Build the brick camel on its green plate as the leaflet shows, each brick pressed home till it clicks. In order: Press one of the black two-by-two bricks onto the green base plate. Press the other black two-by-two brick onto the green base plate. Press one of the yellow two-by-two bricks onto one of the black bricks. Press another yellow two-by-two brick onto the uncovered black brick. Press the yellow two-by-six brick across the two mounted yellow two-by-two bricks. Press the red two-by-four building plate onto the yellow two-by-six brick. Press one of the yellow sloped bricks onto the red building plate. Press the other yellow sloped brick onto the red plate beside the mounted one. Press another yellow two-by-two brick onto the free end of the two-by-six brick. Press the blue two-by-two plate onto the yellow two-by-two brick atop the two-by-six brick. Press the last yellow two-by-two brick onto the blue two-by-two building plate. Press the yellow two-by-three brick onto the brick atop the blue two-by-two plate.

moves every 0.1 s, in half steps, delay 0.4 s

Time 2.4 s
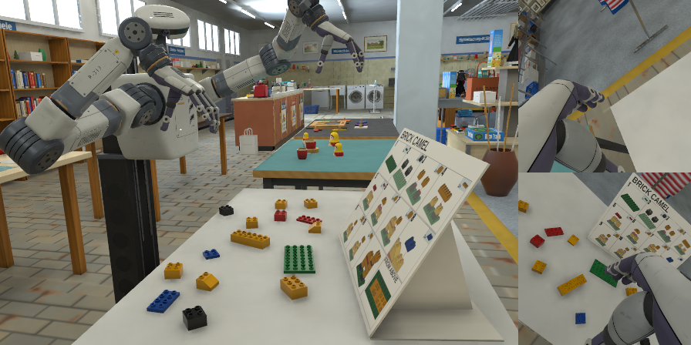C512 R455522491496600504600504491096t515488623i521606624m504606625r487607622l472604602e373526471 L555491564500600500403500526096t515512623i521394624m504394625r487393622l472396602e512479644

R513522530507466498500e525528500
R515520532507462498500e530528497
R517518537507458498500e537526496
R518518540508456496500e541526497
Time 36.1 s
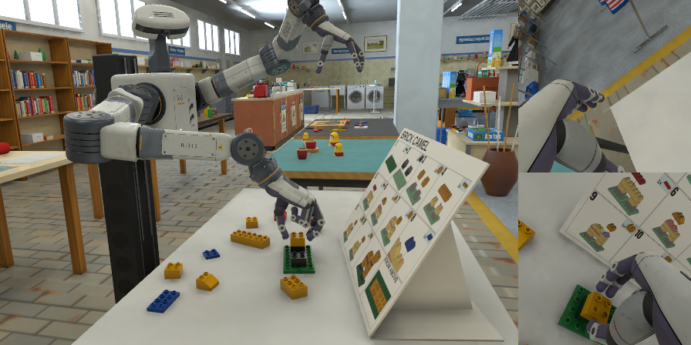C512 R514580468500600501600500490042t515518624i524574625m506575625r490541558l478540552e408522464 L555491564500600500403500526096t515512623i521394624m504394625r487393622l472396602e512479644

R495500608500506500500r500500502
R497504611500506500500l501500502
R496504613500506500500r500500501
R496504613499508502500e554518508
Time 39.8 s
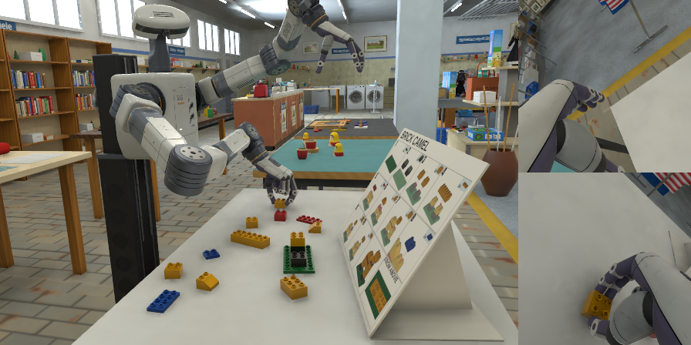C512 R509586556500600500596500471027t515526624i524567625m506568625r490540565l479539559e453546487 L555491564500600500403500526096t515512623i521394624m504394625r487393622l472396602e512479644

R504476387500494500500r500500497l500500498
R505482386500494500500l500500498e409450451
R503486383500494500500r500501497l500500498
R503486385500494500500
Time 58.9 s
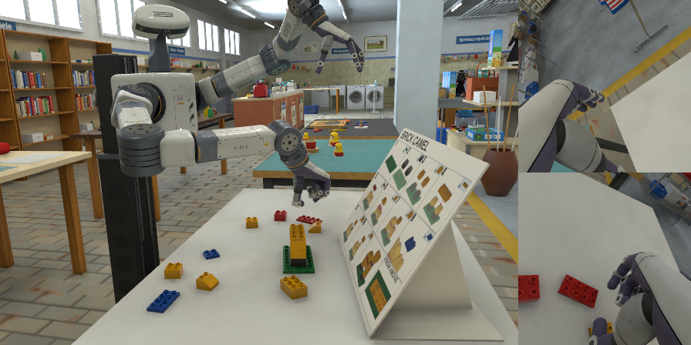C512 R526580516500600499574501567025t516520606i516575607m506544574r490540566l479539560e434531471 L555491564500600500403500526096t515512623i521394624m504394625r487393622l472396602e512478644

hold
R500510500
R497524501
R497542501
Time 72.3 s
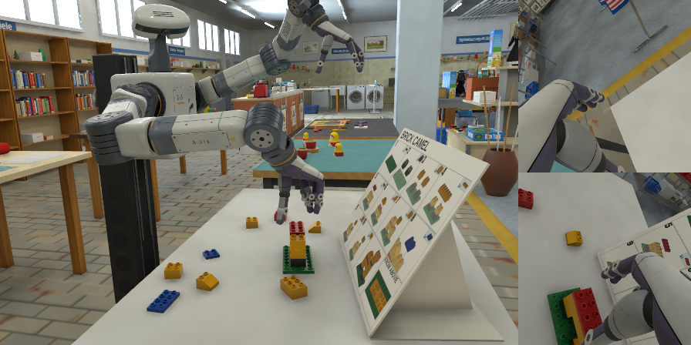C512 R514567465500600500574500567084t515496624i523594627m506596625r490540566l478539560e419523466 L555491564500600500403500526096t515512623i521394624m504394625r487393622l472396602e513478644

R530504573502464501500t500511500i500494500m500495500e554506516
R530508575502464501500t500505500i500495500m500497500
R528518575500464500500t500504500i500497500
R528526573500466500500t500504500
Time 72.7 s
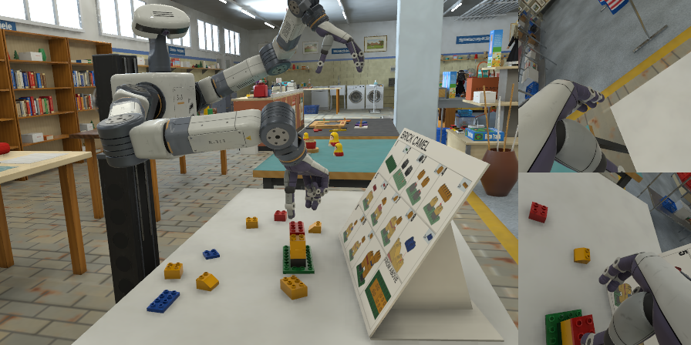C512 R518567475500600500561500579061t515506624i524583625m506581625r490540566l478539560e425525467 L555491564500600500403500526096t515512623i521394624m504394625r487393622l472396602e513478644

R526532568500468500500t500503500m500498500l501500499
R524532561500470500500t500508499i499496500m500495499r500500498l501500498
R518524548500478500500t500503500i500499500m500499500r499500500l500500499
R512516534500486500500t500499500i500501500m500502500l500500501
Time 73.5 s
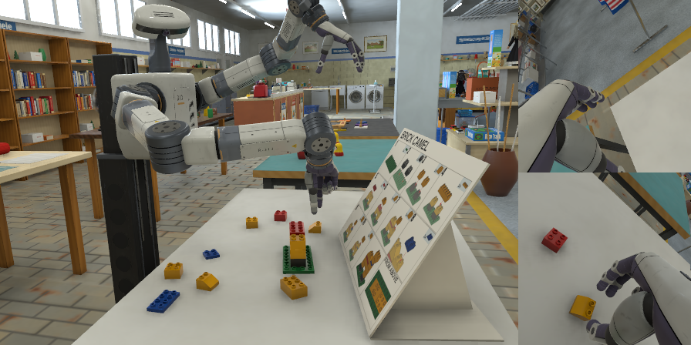C512 R528575502500600500522500598040t515520624i523574625m506574625r490540565l479539559e446531476 L555491564500600500403500526096t515512623i521394624m504394625r487393622l472396602e512478644

R500510500
R499524502
R499542502e495512503
R498552499t500505500i500495500m500496500e497514503
R498550499501500498500e497512501
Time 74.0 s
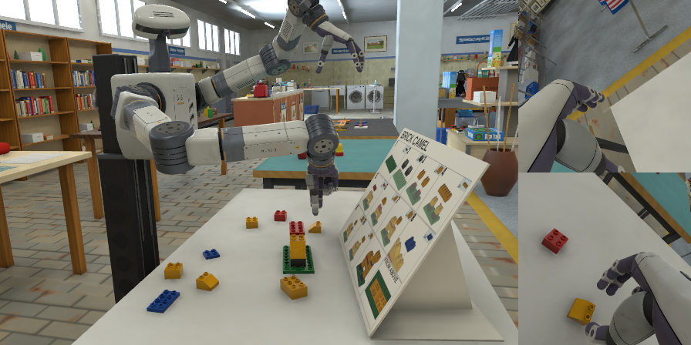C512 R529576503500600500519500598044t515517624i524576625m506576625r490540566l479539560e447531477 L555491564500600500403500526096t515512623i521394624m504394625r487393622l472396602e512479644

R500538500t500505500i500496500m500496500e499514504
R500522500t500504500i500496500m500496500
Ri500496500m500496500
R500502500t500503500i500496500m500496500
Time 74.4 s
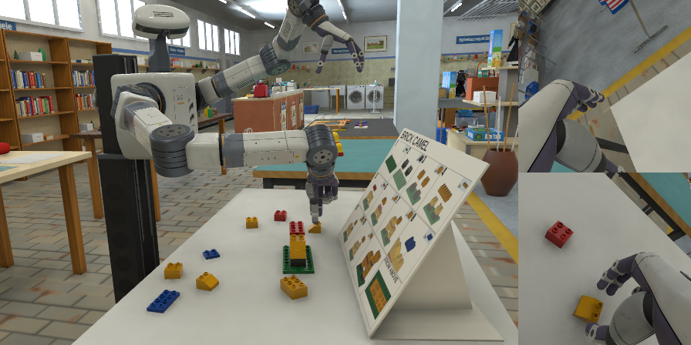C512 R528583504500600500519500598042t515518624i524575625m506575625r490540566l479539560e447533478 L555491564500600500403500526096t515512623i521394624m504394625r487393622l472396602e513478644

Rt500503500i500496500m500496500
Rt500499500i500501500m500495500
Rt501512497i499495498m500495498r500500499l500500499
R501496498t502526492i498488497m499490496r500500497l500500497
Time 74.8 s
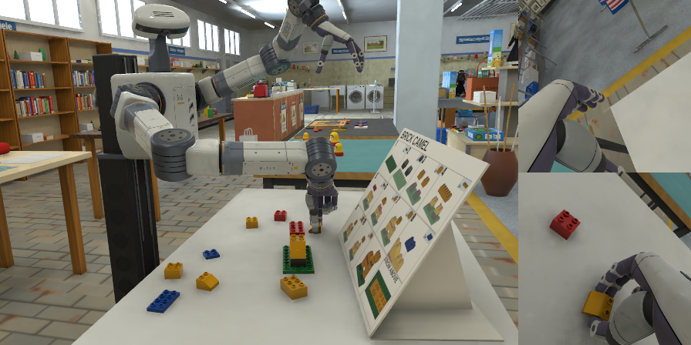C512 R528589504500600500519500598031t515524624i524569625m506570625r490540566l479539560e447535478 L555491564500600500403500526096t515512623i521394624m504394625r487393622l472396602e513478644

R499488497500502500500t503537486i498483495m499485493l501500497
R498474493500508500500t503534486r500500497
R494466487500516500500t503534486i498481494m500483493r500500497l501501498
R491464478500526500500r500500497l500500498
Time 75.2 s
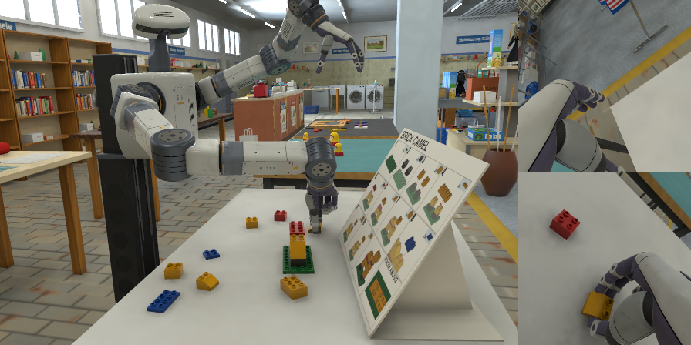C512 R528589504500600500519500598028t516525624i523567625m506567625r490540566l479539559e447535478 L555491564500600500403500526096t515512623i521394624m504394625r487393622l472396602e513478644

R488468473500532500500r500500497l500500498
R487472468500538500500r500500497l500500498
R485474468502538501500
R486474466502538501500r500501498l500501498
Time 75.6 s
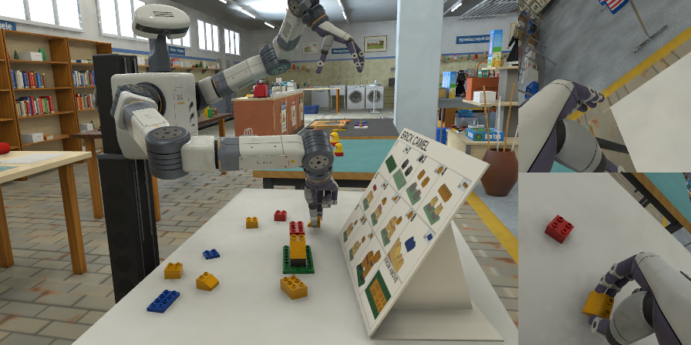C512 R528584502500600500526500596026t515527624i523567625m507567625r490540562l479540556e445534477 L555491564500600500403500526096t515512623i521394624m504394625r487393622l472396602e513478644

R486472466500538500500
R485474468500540500500
R485474468500540500500t504534486r499501499l500501498
R485474468500538500500e457474484
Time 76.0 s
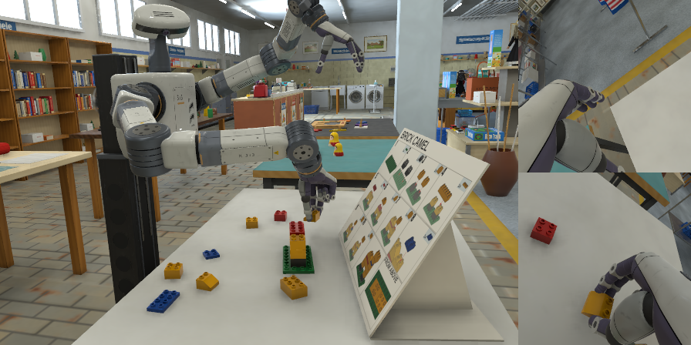C512 R525578495500600501551499586026t515526624i524567625m507567625r490540559l479540553e436531472 L555491564500600500403500526096t515512623i521394624m504394625r487393622l472396602e513478644

R485472468500538500500
R486474466500538500500r500501499
R486476466500538500500
R486478466500538500500
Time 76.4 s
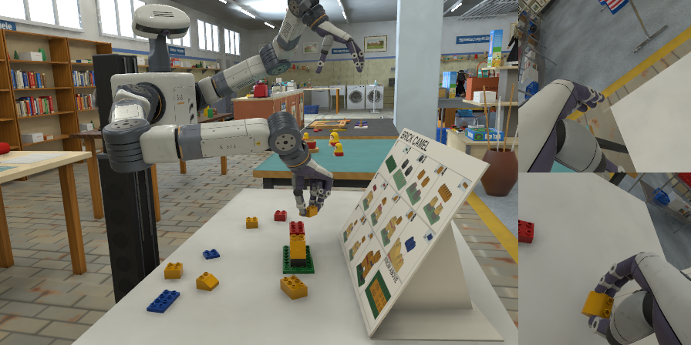C512 R522572488500600500573500569026t515526624i524567625m507567625r490541557l478541551e427528468 L555491564500600500403500526096t515512623i521394624m504394625r487393622l472396602e513478644

R485484468500540500500
R486490466500540500500
R486496466500538500500
R486498466500538500500
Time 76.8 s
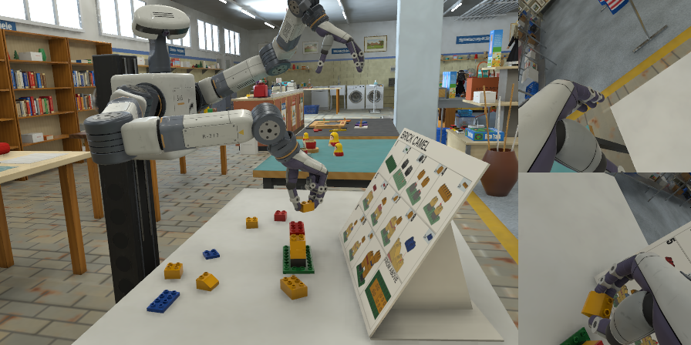C512 R519567481500600500588500547026t515526624i524567625m507567625r490542556l478542551e419523465 L555491564500600500403500526096t515512623i521394624m504394625r487393622l472396602e512479644

R485498468498538499500
R487498470498536499500
R488500473500532500500
R494506481500524500500
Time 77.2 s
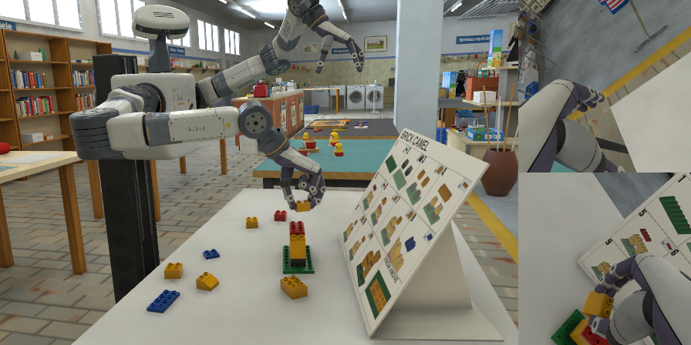C512 R516565475500600500598500521026t515526624i524567625m507567625r490542556l478542551e412521464 L555491564500600500403500526096t515512623i521394624m504394625r487393622l472396602e512479644

R496512488500514500500
R497516495499506502500
R499516497
R499512502t505534486m498482492r500501499
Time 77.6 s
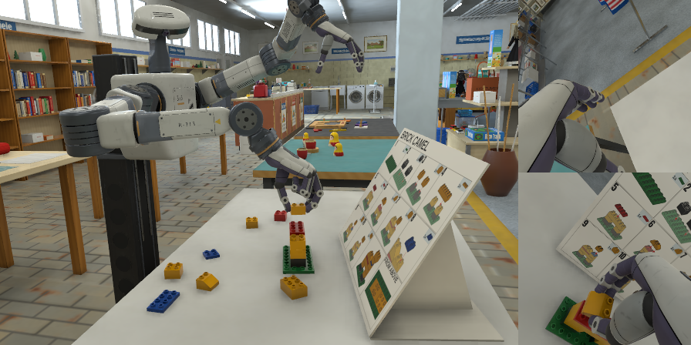C512 R514565469501600500600499496026t515526624i524567625m507567625r490542556l478542551e407519464 L555491564500600500403500526096t515512623i521394624m504394625r487393622l472396602e512479644

R499508502
hold
hold
hold
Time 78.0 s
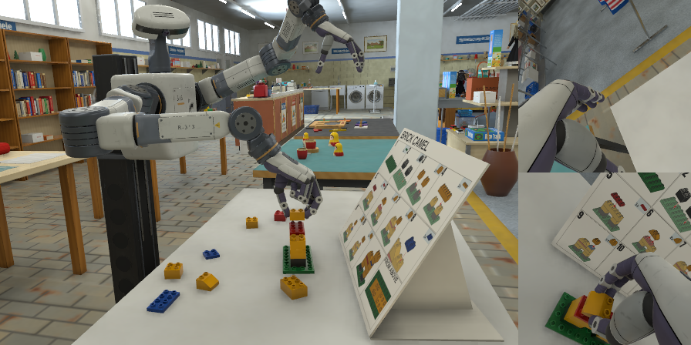C512 R513568468500600499600500492026t515526624i524567625m507567625r490542556l478542551e407519464 L555491564500600500403500526096t515512623i521394624m504394625r487393622l472396602e512479644

R501504498500498500500
R499508496500494500500
R499510497
R498508499
R501504503
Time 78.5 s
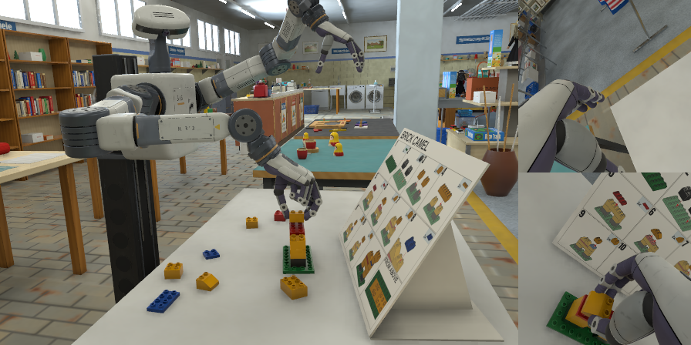C512 R513569468500600499600500492026t516526624i523567625m506567625r490543556l478542550e407520464 L555491564500600500403500526096t515512623i521394624m504394625r487393622l472396602e512479644

hold
R501502504
R497502501
hold
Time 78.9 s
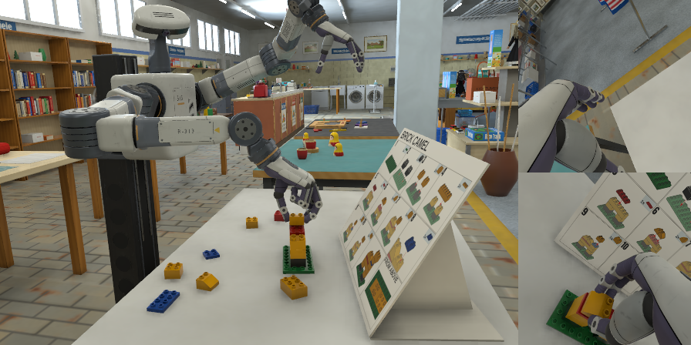C512 R513570467500600500600500495026t516526624i523567625m506567625r490543556l478542550e407520464 L555491564500600500403500526096t515512623i521394624m504394625r487393622l472396602e512479644

R499502497
R501506498
R501512498
R500516500
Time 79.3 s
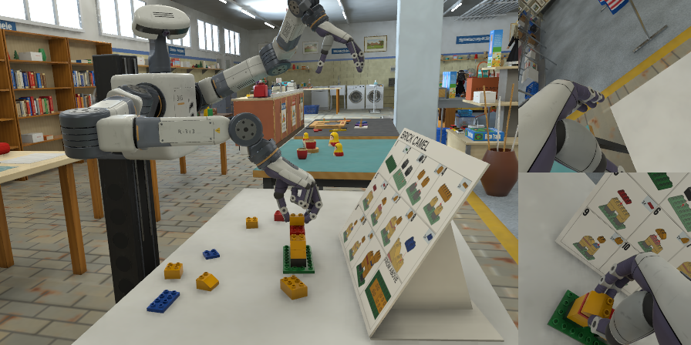C512 R513570468500600499600500495026t516526624i523567625m506567625r490543556l478542550e407520464 L555491564500600500403500526096t515512623i521394624m504394625r487393622l472396602e512479644

R500522500
R500526500
R500526500
Rt503535486i498482494m499484493
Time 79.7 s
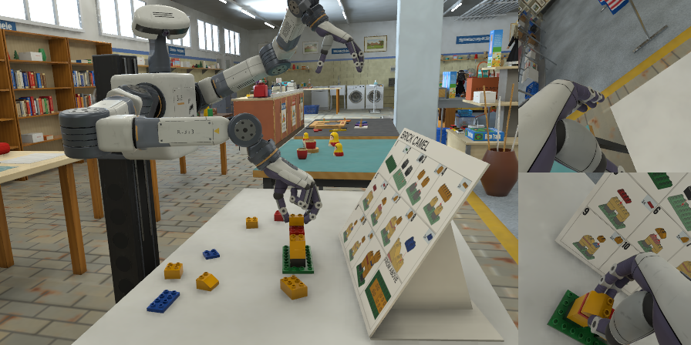C512 R513571468500600499600500495025t516526624i523567625m506566625r490543556l478542550e407520464 L555491564500600500403500526096t515512623i521394624m504394625r487393622l472396602e512479644

R500526500501500503500
hold
hold
R501522498
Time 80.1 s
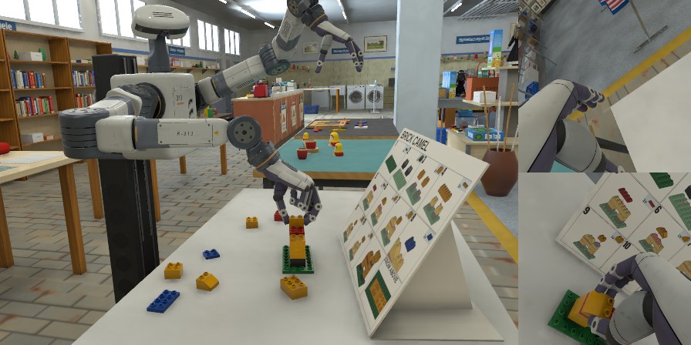C512 R513571468501600499600499495025t516526624i523566625m506566624r490543556l478542550e406520464 L554490565500600500403500526096t515512623i521394624m504394625r487393622l472396602e512479644

R501518498
R501512498
R500508500t502527491i498487496m500488496
R500504500t501510498i499495499m500496499
R500502500t500499500i500501500m500501500
R500500500t500497500i500503500m500503500
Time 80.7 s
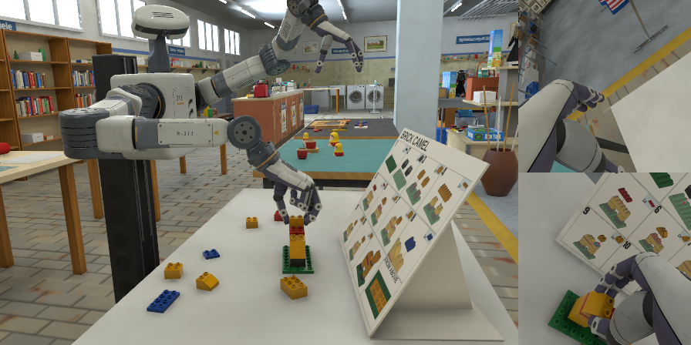C512 R513571468501600500600499494025t516526624i523566625m506566624r490543556l478542550e407520464 L554491565500600500403500526096t515512623i521394624m504394625r487393622l472396602e512479644

R500498500t500496500i500505500m500505500
R500486500t500491500i500509500m500510500r500498504l500499504
R499472497500498500500t500493500i501507500m500507500r500499503l500499503
R492462493500492500500t500497500i500503500m500503500r500498506l501498505
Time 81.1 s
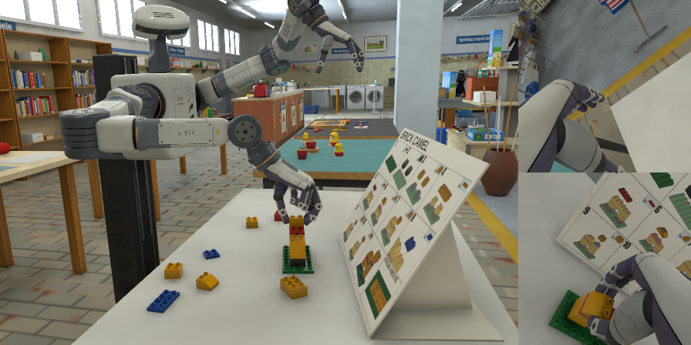C512 R513571468500600500600500495029t516524624i523568625m506568625r490543556l478542550e407520464 L555491564500600500403500526096t515512623i521394624m504394625r487393622l472396602e512479644

R480462485500486500500r500499504l500500503
R468472477500476500500l500500503
R456486468500468500500r500500502l500500503
R451496465500464500500r500500502l500500502
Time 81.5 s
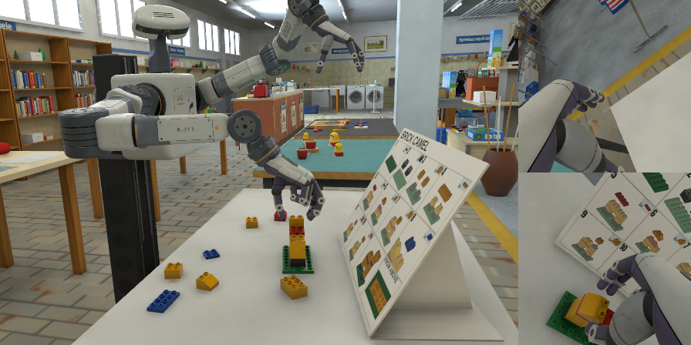C512 R513568467500600500600500496045t515516624i524576625m506577625r490541559l478541554e406520464 L555491564500600500403500526096t515512623i521394624m504394625r487393622l472396602e512479644

R448502461500462500500r500500502
R448508461500462500500r500500502l501500501
R448514461500462500500r500500502
R449518462500460500500
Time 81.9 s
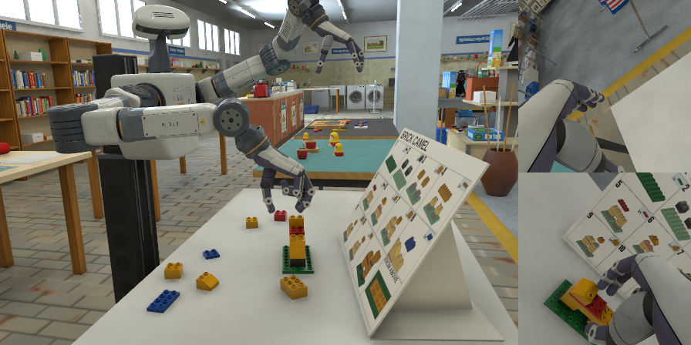C512 R506563462500600500599500514044t515517624i523576625m506576625r490540563l478540558e401517464 L555491564500600500403500526096t515512623i521394624m504394625r487393622l472396602e512479644

R448522461502460501500l500499501
R449522464502462501500
R448522461500462500500
R449522464498460499500
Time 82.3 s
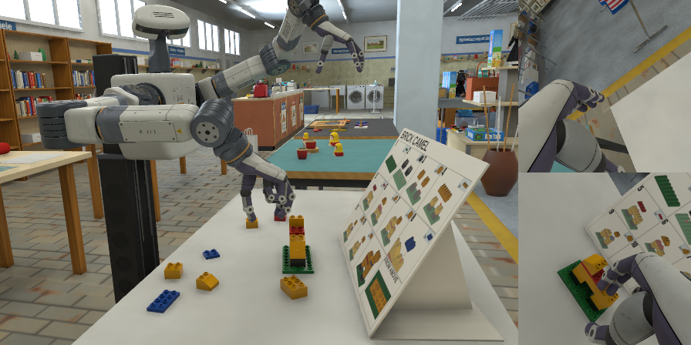C512 R495565455500600500592500540044t515517624i523576625m506576625r490540566l479540559e396515464 L555491564500600500403500526096t515512623i521394624m504394625r487393622l472396602e512479644

R449522462499460502500
R449522462499460502500
R449522462499462502500
R449522464500464500500e520504496
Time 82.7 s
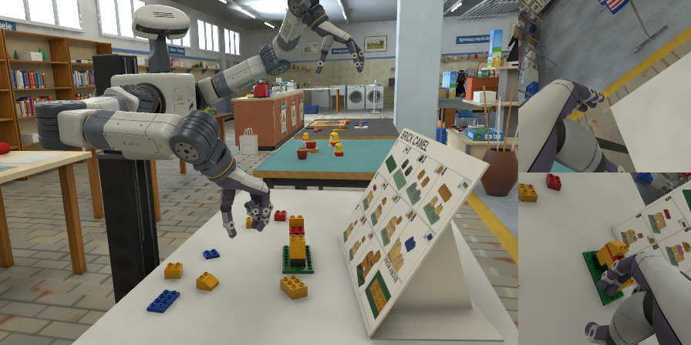C512 R484569447501600501578499563044t515517624i523576625m506576625r490540566l478539560e395515464 L555491564500600500403500526096t515512623i521394624m504394625r487393622l472396602e512479644

R454520468500466500500
R466514476500474500500
R478510484499482502500
R490504492
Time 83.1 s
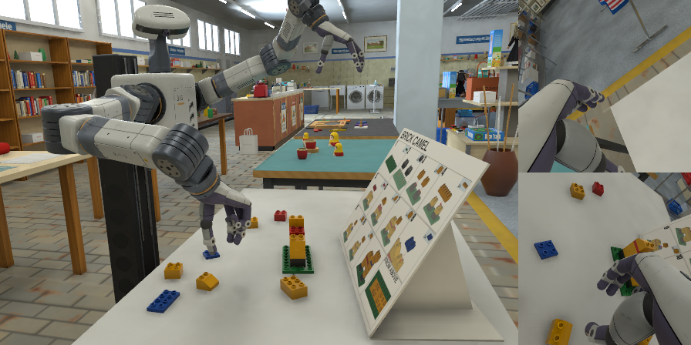C512 R474573439500600500558500582044t515517624i523576625m506576625r490540566l478539560e398517464 L555491564500600500403500526096t515512623i521394624m504394625r487393622l472396602e512479644

hold
R498500499
hold
hold
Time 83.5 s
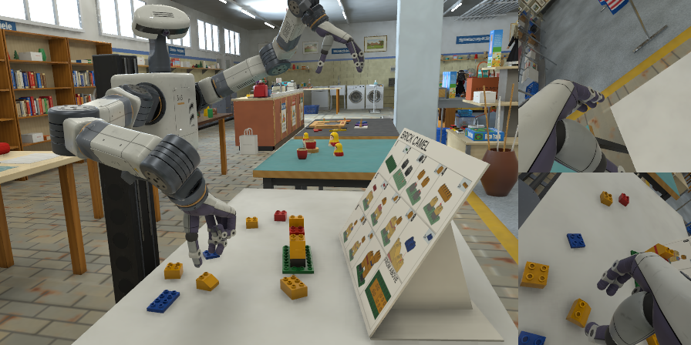C512 R467576435500600501543499590044t515517624i523576625m506576625r490540566l478539560e401518464 L555491564500600500403500526096t515512623i521394624m504394625r487393622l472396602e512479644

hold
R500512500
R499524502
R499542502
R497554501498498499500t500505500i500495500m500496500
